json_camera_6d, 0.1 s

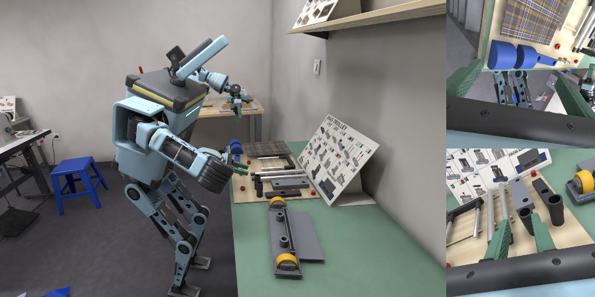R 101 97 1042, 95 30 8, -10 54 -83, 32. L 104 -189 1513, 11 97 -20, 5 -21 -98, 110. Base. Camera 1403, -7 -91 -40
{"right": {"position": [0.101, 0.097, 1.042], "rotation": [0.292, -0.785, -0.546, -0.096, 0.544, -0.833], "gripper": 0.032}, "left": {"position": [0.104, -0.189, 1.513], "rotation": [0.992, -0.099, 0.077, 0.055, -0.211, -0.976], "gripper": 0.110}, "base": [0.000, 0.000, 0.000]}

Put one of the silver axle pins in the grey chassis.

{"right": {"position": [0.089, 0.084, 1.090], "rotation": [0.264, -0.848, -0.460, 0.089, 0.496, -0.864], "gripper": 0.032}, "left": {"position": [0.104, -0.189, 1.513], "rotation": [0.992, -0.099, 0.077, 0.055, -0.212, -0.976], "gripper": 0.110}, "base": [0.000, 0.000, 0.000]}
